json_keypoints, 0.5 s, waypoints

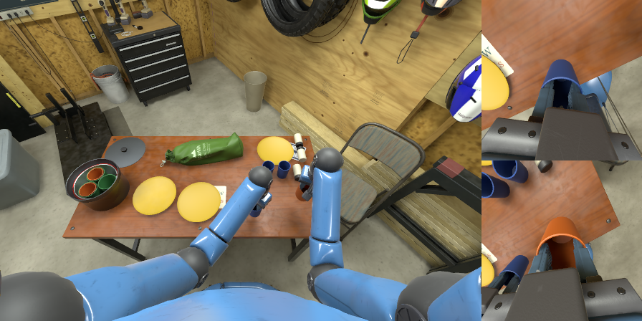R 480 -255 234, 15 -3 -99, -37 -93 -2, 37. L 452 -63 143, 3 1 -100, -65 -76 -2, 26. Base. Head 0 54. Camera 104 -1 927, 59 0 -81, 0 -100 0
{"right": {"points": [462.4, -251.1, 352.6, 490.6, -228.5, 234.7, 469.4, -281.5, 233.2]}, "left": {"points": [447.9, -63.2, 262.5, 436.6, -79.9, 142.1, 466.5, -45.3, 143.1]}, "base": [0.0, 0.0, 0.000], "head": [0.000, 0.942]}

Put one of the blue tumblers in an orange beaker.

{"right": {"points": [463.3, -99.1, 351.2, 490.6, -71.6, 233.8, 469.7, -127.8, 231.1]}, "left": {"points": [443.6, 88.9, 295.9, 439.5, 70.8, 174.9, 464.7, 112.6, 177.6]}, "base": [0.1, 0.1, 0.000]}
